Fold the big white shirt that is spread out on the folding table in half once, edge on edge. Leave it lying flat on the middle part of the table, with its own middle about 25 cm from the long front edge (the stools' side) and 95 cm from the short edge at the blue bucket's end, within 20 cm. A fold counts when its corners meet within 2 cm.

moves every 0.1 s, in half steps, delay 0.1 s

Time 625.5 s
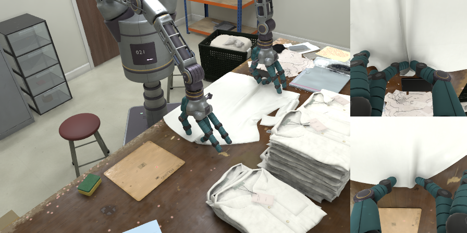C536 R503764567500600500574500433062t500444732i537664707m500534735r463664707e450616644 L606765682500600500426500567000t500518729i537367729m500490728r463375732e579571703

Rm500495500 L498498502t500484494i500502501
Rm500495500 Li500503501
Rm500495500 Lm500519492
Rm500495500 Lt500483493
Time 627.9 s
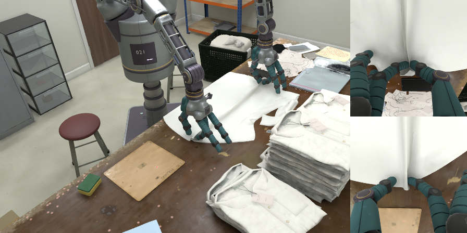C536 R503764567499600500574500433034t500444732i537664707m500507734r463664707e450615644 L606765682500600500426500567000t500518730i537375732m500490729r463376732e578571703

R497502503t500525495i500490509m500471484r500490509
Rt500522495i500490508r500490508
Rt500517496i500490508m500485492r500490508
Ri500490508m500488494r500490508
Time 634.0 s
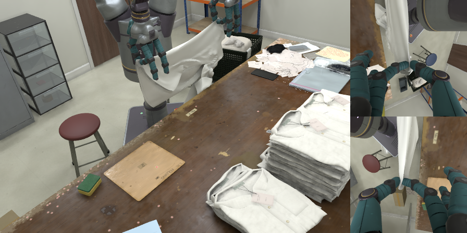C536 R443684618488599511572516433000t500460730i537624732m500488726r463624732e413521680 L544682734470591528433459562000t500518730i537376732m500489730r463376732e522508745

hold
hold
hold
hold
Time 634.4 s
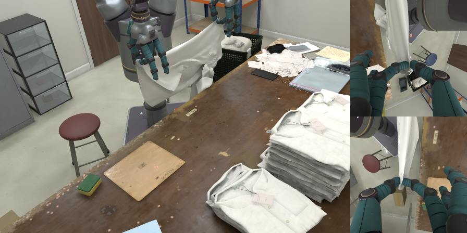C536 R443684618488599511572516433000t500460730i537624732m500488726r463624732e413521680 L544682734470591528433459562000t500518730i537376732m500489730r463376732e522508745

hold
hold
hold
hold
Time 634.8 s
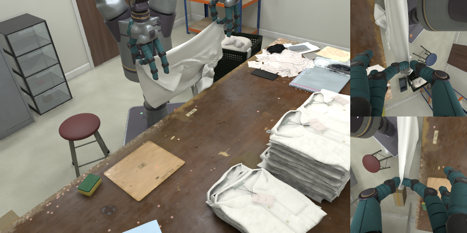C536 R443684618488599511572516433000t500460730i537624732m500488726r463624732e413521680 L544682734470591528433459562000t500518730i537376732m500489730r463376732e522508745

hold
hold
hold
hold
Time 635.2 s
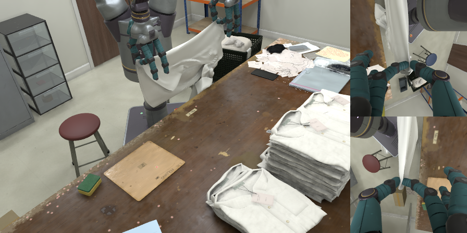C536 R443684618488599511572516433000t500460730i537624732m500488726r463624732e413521680 L544682734470591528433459562000t500518730i537376732m500489730r463376732e522508745

hold
hold
hold
hold
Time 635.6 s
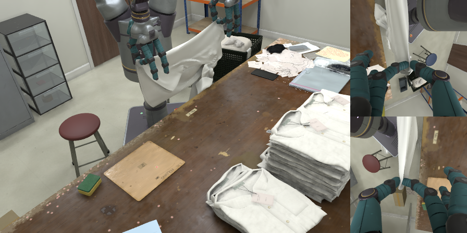C536 R443684618488599511572516433000t500460730i537624732m500488726r463624732e413521680 L544682734470591528433459562000t500518730i537376732m500489730r463376732e522508745

hold
hold
hold
hold
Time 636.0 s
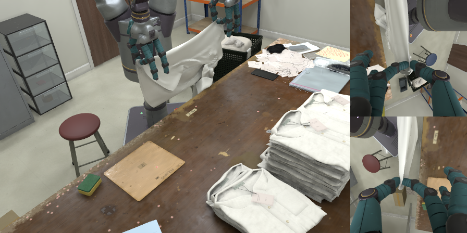C536 R443684618488599511572516433000t500460730i537624732m500488726r463624732e413521680 L544682734470591528433459562000t500518730i537376732m500489730r463376732e522508745

hold
hold
hold
hold
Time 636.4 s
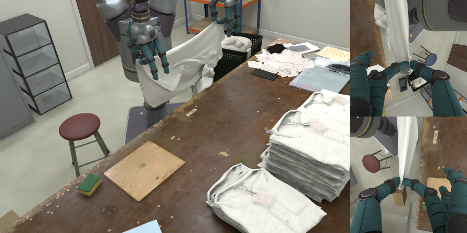C536 R443684618488599511572516433000t500460730i537624732m500488726r463624732e413521680 L544682734470591528433459562000t500518730i537376732m500489730r463376732e522508745

hold
hold
hold
hold
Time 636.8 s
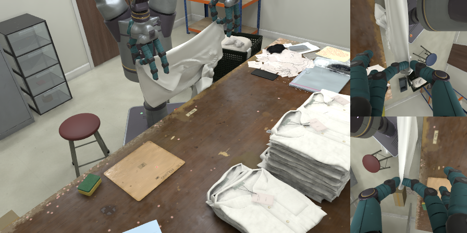C536 R443684618488599511572516433000t500460730i537624732m500488726r463624732e413521680 L544682734470591528433459562000t500518730i537376732m500489730r463376732e522508745

hold
hold
hold
hold
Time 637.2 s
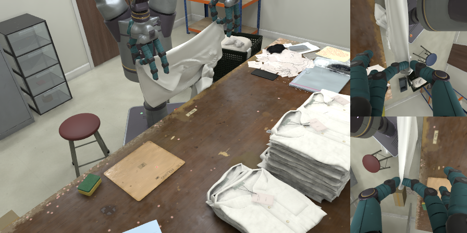C536 R443684618488599511572516433000t500460730i537624732m500488726r463624732e413521680 L544682734470591528433459562000t500518730i537376732m500489730r463376732e522508745

hold
hold
hold
hold
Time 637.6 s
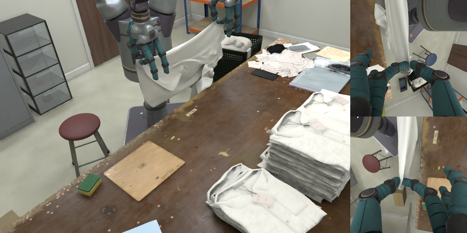C536 R443684618488599511572516433000t500460730i537624732m500488726r463624732e413521680 L544682734470591528433459562000t500518730i537376732m500489730r463376732e522508745

hold
hold
hold
hold
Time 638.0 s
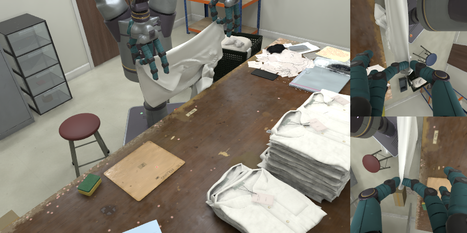C536 R443684618488599511572516433000t500460730i537624732m500488726r463624732e413521680 L544682734470591528433459562000t500518730i537376732m500489730r463376732e522508745

hold
hold
hold
hold
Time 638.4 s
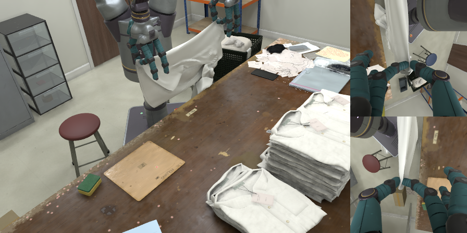C536 R443684618488599511572516433000t500460730i537624732m500488726r463624732e413521680 L544682734470591528433459562000t500518730i537376732m500489730r463376732e522508745

hold
hold
hold
hold
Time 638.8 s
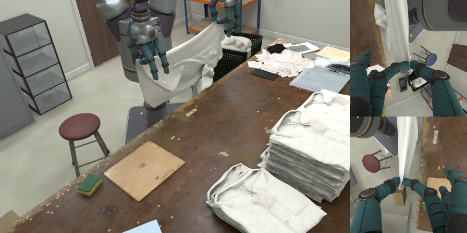C536 R443684618488599511572516433000t500460730i537624732m500488726r463624732e413521680 L544682734470591528433459562000t500518730i537376732m500489730r463376732e522508745

hold
hold
hold
hold
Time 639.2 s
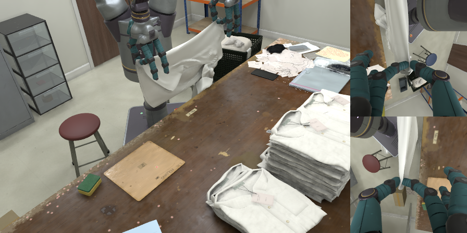C536 R443684618488599511572516433000t500460730i537624732m500488726r463624732e413521680 L544682734470591528433459562000t500518730i537376732m500489730r463376732e522508745

hold
hold
hold
hold
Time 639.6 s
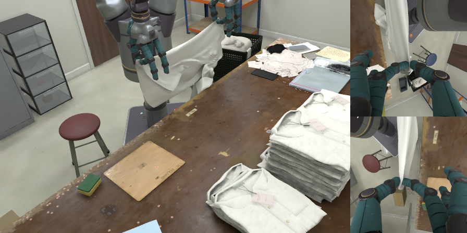C536 R443684618488599511572516433000t500460730i537624732m500488726r463624732e413521680 L544682734470591528433459562000t500518730i537376732m500489730r463376732e522508745

hold
hold
hold
hold
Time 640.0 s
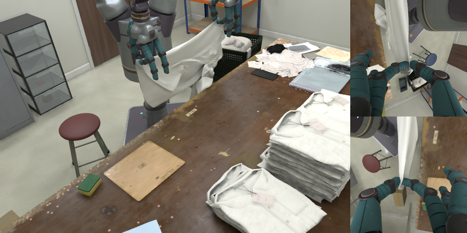C536 R443684618488599511572516433000t500460730i537624732m500488726r463624732e413521680 L544682734470591528433459562000t500518730i537376732m500489730r463376732e522508745

hold
hold
hold
hold
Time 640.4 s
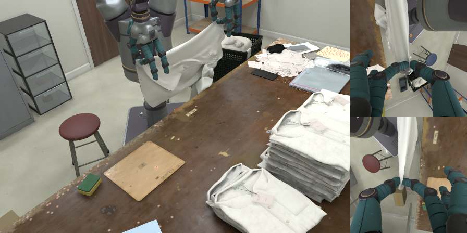C536 R443684618488599511572516433000t500460730i537624732m500488726r463624732e413521680 L544682734470591528433459562000t500518730i537376732m500489730r463376732e522508745

hold
hold
hold
hold
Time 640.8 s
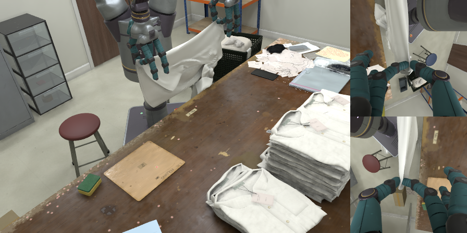C536 R443684618488599511572516433000t500460730i537624732m500488726r463624732e413521680 L544682734470591528433459562000t500518730i537376732m500489730r463376732e522508745

hold
hold
hold
hold
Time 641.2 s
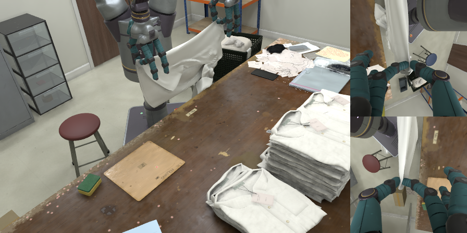C536 R443684618488599511572516433000t500460730i537624732m500488726r463624732e413521680 L544682734470591528433459562000t500518730i537376732m500489730r463376732e522508745

hold
hold
hold
hold
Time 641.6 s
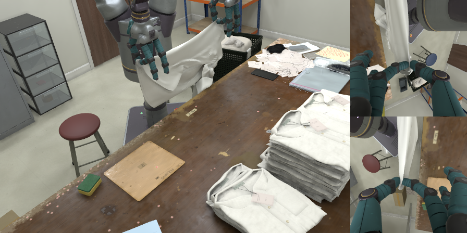C536 R443684618488599511572516433000t500460730i537624732m500488726r463624732e413521680 L544682734470591528433459562000t500518730i537376732m500489730r463376732e522508745

R490510508 L492512508503500503500
R483524516500502502500 L486530511505502505500
R476538522503502503500 L485550514508502508500
R475546524505502503500 L487560513510504510500
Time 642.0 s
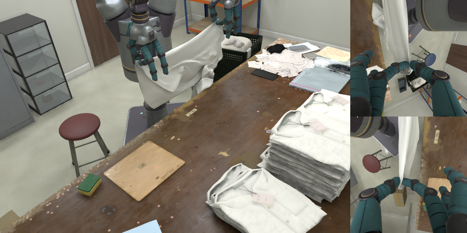C536 R442686619488599511572516432000t500461730i537624732m500488726r463624732e414522680 L543685735468590529434457562000t500518730i537376732m500489730r463376732e526510742

R474562522503502503500 L490574510
R479574515503502503500 L495586505
R493582504500500500500 L505592495497500495500
R506586490497500497500 L517590484492500492500e569560460
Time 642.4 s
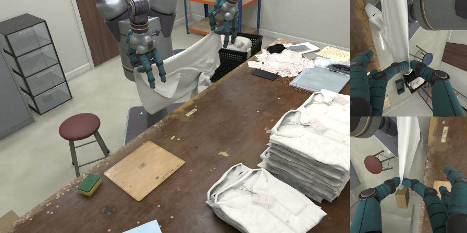C536 R438699623485598514570520432000t500461730i537624732m500488726r463624732e418527674 L541701737464586535438449560000t500518730i537376732m500489730r463376732e544520730

R522584479495500495500 L532582468489500488500e557552469
R534578468495500495500 L544572459487502487500
R546566457493500495500 L556560446484502485500
R552558449492500494500 L561550441484502483500
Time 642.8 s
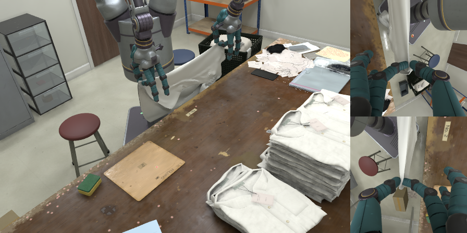C536 R442717619487598513571518432000t500461730i537624732m500488726r463624732e425539664 L547720731468589531436455562000t500518730i537376732m500489730r463376732e557533722

R557550444492500492500e534558468 L566546438486500483500
R558546440492500492500 L564544440486500485500
R562542439492500492500 L566542438486500485500
R564540438492500492500 L568538438486502485500
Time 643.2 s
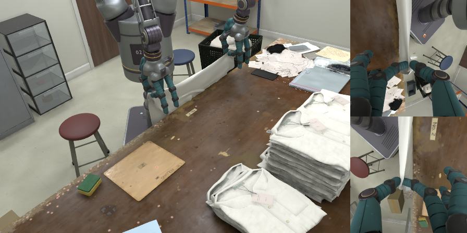C536 R454729608490599510571515431000t500461730i537624732m500488726r463624732e433552657 L561731718476594524432466565000t500518730i537376732m500489730r463376732e563540716

R564538438490500490500 L567534436487502487500
R564536438490500490500 L569532433487502489500
R564532436487502489500 L569530433490502490500
R566530436487502489500 L571528431490504490500
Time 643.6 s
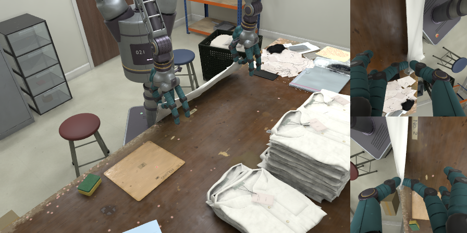C536 R467739595493600507571510430000t500461730i537624732m500488726r463624732e438565651 L575740704483597517431476568000t500518730i537376732m500489730r463376732e567548712

R567528436487502489500 L571526431489504488500
R567526436487502489500 L571526433489502488500
R567524434487502487500 L571526433489502488500
R567524434487502487500 L571524433489504488500
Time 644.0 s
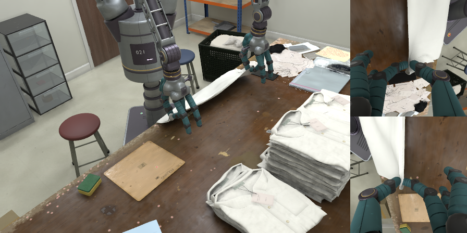C536 R481746582499600501570502429000t500461730i537624732m500489726r463624732e442577647 L590747689488599512431483571000t500518730i537376732m500489730r463376732e572556707

R567526434487502489500 L571524433489504488500
R567526434487502489500 L571526433489502488500e524552486
R567526434485502487500 L571528433490502490500e524554486
R567526436485502487500 L569528433490502490500e521556483
